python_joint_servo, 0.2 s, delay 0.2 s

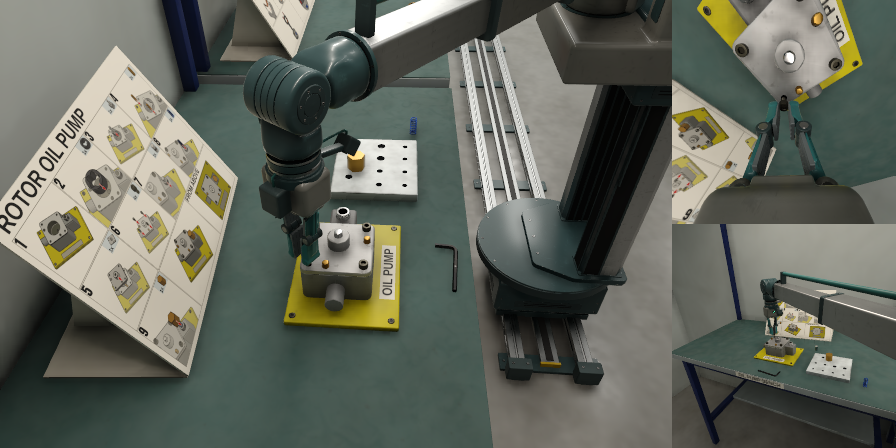R joints -55 94 265 265 0 -94 0, 617 810 963, 0 0 -100, -82 57 0, 11. Torso joints 627. Base. Camera 504 1326 1477, 10 -74 -67, -99 -10 -3
arm.servo_j([-0.959, 1.645, 0.265, 0.265, 0.005, -1.643, -0.002])
arm.gripper.move(0.011)
torso.move(0.627)
base.move(0.000, 0.000, 0.000)

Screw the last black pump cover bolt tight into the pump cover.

arm.servo_j([-0.956, 1.638, 0.266, 0.266, 0.016, -1.642, -0.005])
arm.gripper.move(0.000)
